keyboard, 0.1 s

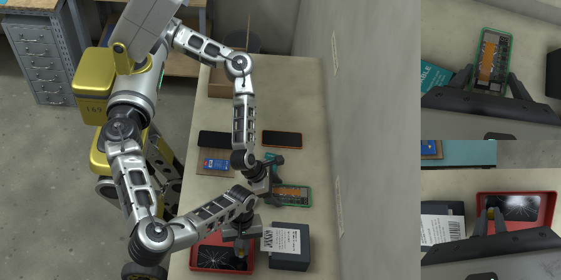R 94 1218 533, 6 96 -26, -99 2 -14, 15. L 226 1270 757, 60 80 -6, -10 0 -99, 78. Base. Camera 1286, 0 79 61, 100 0 0

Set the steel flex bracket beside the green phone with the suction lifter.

R> x15 L> x10
